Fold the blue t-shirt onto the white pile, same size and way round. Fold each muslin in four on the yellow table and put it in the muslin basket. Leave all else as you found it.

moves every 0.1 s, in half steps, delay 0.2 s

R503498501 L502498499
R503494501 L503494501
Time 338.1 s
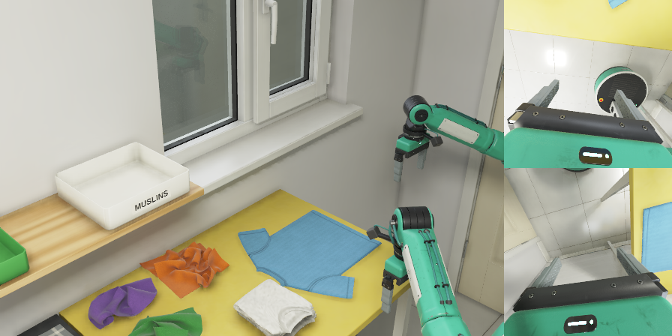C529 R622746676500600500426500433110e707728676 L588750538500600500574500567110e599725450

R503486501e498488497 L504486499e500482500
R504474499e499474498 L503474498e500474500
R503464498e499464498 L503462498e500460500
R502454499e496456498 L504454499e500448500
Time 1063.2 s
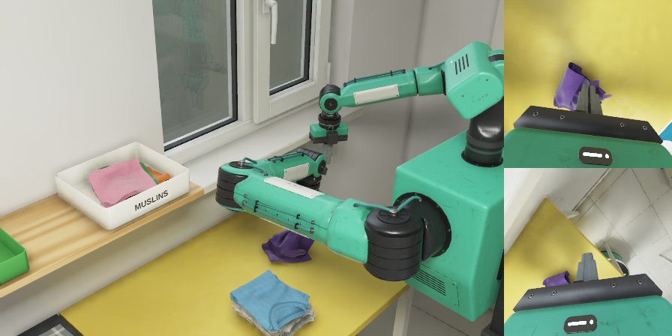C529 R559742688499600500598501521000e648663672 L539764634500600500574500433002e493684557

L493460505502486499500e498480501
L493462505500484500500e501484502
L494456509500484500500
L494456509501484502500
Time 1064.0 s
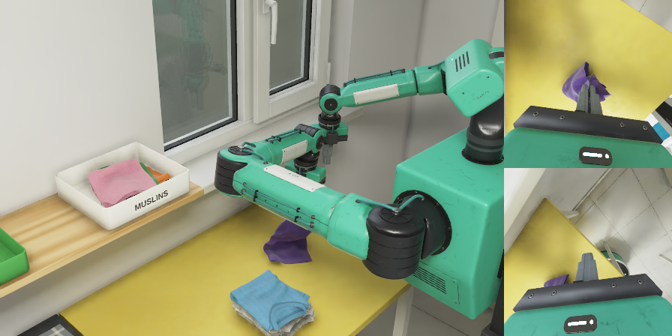C529 R559742688499600500598501521000e648662672 L537747637499600500588500452002e492674557

L491454511502484499500e506476505
L492454510500484500500
L492454510501482502500
L491456511501482502500
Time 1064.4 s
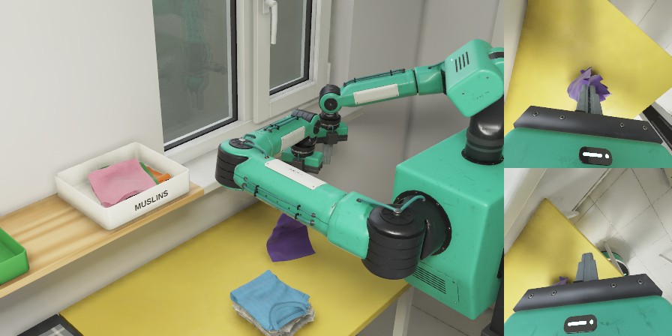C529 R559742688499600500598501521000e648662672 L535737640500600500593500463002e493669558

L491456511500482500500
L492456513500480500500
L493456515500480500500
L492458513500480500500
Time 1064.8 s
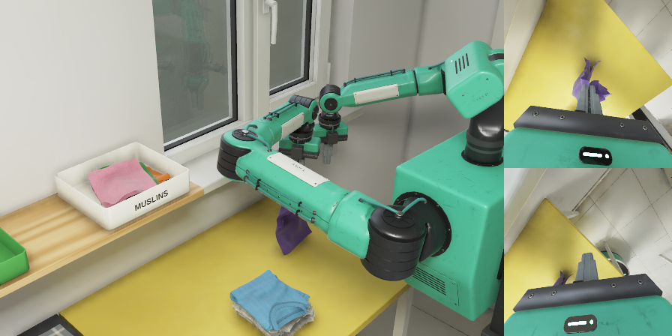C529 R559742688499600500598501521000e648663672 L533728643500600500597500476002e494665559

L495460513503480501500e514478510
L495460513503482501500
L493458515500482500500
L493460515500482500500
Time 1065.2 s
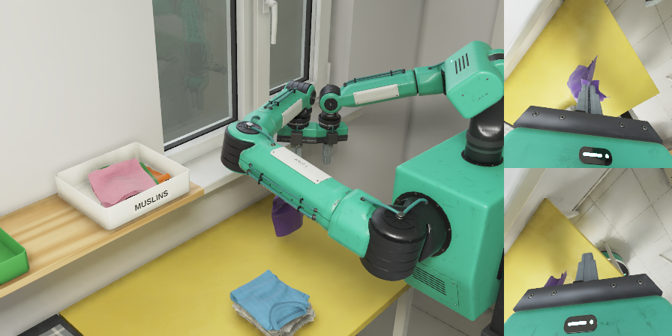C529 R559742688499600500598501521000e648663672 L531719647500600500600500491002e497660560

L494462516500482500500
L495462513500482500500
L495464513501482502500
L494464512501484502500
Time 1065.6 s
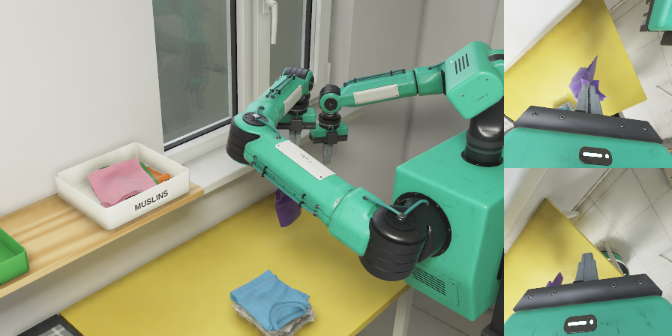C529 R559742688499600500598501521000e648663672 L530710651500600499600500505002e500656563

L495466511502484499500
L495468511502484499500
L495470511501486502500
L497470509501486502500e522486514
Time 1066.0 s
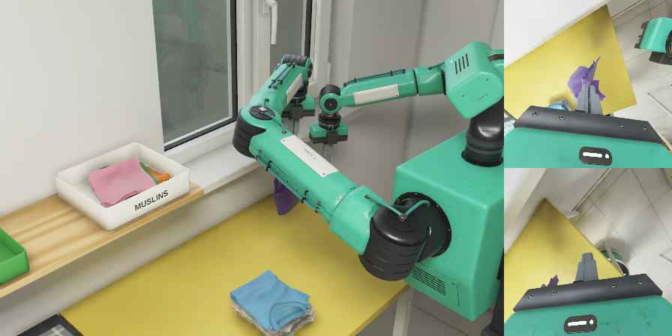C529 R559742688499600500598501521000e648663672 L529703655500600500598500518002e504653564

L497472507500486500500e521486512
L495474506500486500500e520490511
L496478505500488500500
L496478505500488500500
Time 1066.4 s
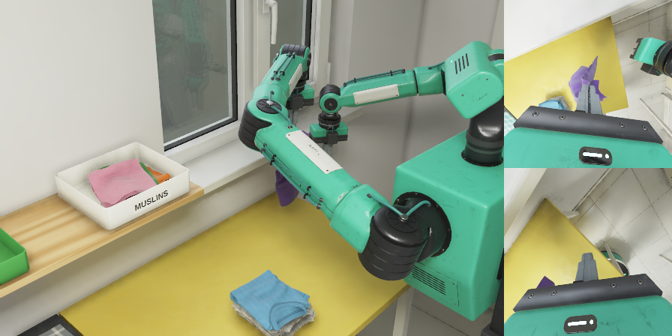C529 R559742688499600500598501521000e648663672 L528697657500600500596500528002e507650566

L496478505501490502500
L498480504503492501500
L498484501502492499500
L497488499500492500500
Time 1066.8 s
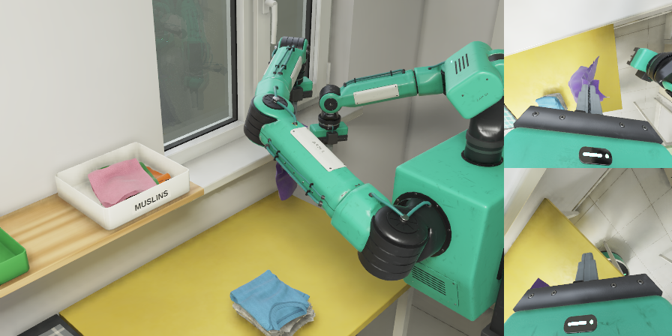C529 R559742688499600500598501521000e648663672 L527692659500600500593501537002e510648568

L499494498
hold
hold
hold
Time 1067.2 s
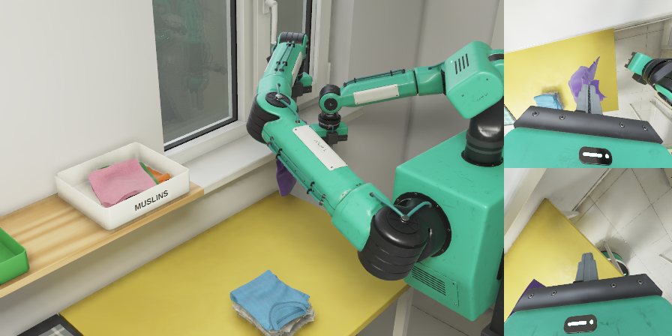C529 R559742688499600500598501521000e648663672 L527690660500600500591500541002e512647569

hold
hold
L501508494
L504520492
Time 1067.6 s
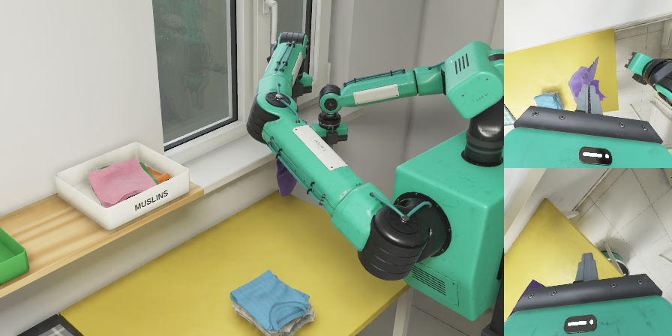C529 R559742688499600500598501521000e648663672 L527690660500600500591500541002e511647569

L503526491
L503528491
L505530489
L506532488
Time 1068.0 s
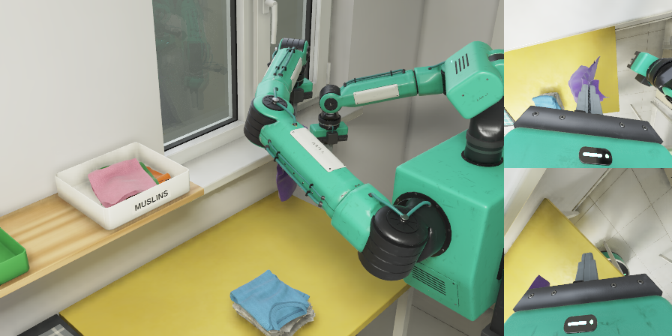C529 R559742688499600500598501521000e648663672 L527695659500600500591501541002e510649568

L505532487e491516497
L507534485e491510494
L508536483503500501500e485514493
L509536482
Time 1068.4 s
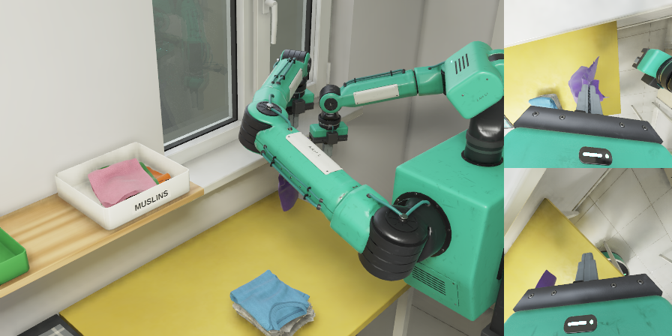C529 R559742688499600500598501521000e648663672 L528703658499600500591500541002e507652567

L510538479504500499500
L510540476506500501500
L509540474504500502500
L512542472504500502500
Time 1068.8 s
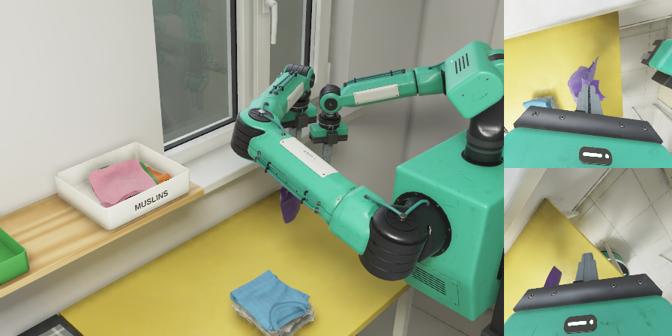C529 R559742688499600500598501521000e648663672 L530712654499600503591500541002e502655564

L512542472504500502500
L513540469506500501500e481510484
L512542468506500501500
L513542467504500502500
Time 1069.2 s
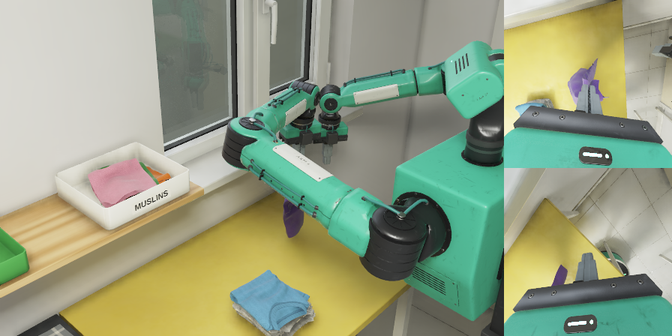C529 R559742688499600500598501521000e648663672 L533721649497600506591500541002e497659561

L515542468504500502500
L515542468
L513542467503500501500
L515542465506500501500
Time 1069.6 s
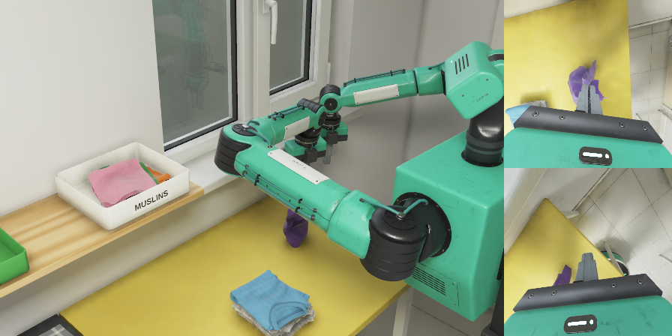C529 R559742688499600500598501521000e648663672 L536731642495599509591500541002e493661557

L516544463506500501500
L514542464504500502500e493512493
L517540464504500502500
L517540464
